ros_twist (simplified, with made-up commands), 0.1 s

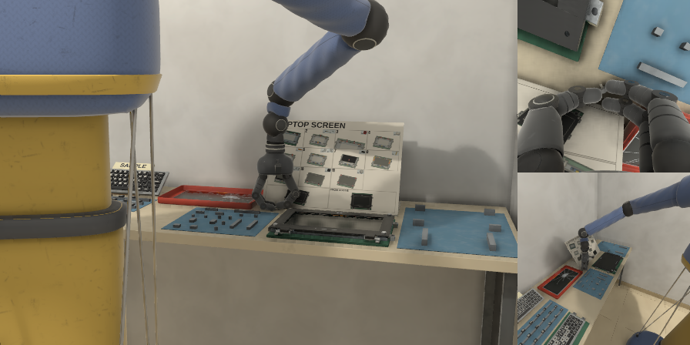R 704 -541 -6, 1 0 -100, 9 100 0, 2, tips 0 -14 158, 15 12 160, -15 8 159. Base. Camera -1107 -268 442, 98 -12 -18, -12 -99 0

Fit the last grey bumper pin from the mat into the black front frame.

twist: {linear: {x: -0.002, y: -0.004, z: 0.029}, angular: {x: 0.00, y: 0.00, z: 0.00}}
gripper: {position: 0.000}
thumb: {thumb_x: 0.000, thumb_y: 0.000, thumb_z: 0.000}
index: {index_x: 0.000, index_y: 0.000, index_z: 0.000}
middle: {middle_x: 0.000, middle_y: 0.000, middle_z: 0.000}
cmd_vel: {linear: {x: 0.000, y: 0.000}, angular: {z: 0.00}}
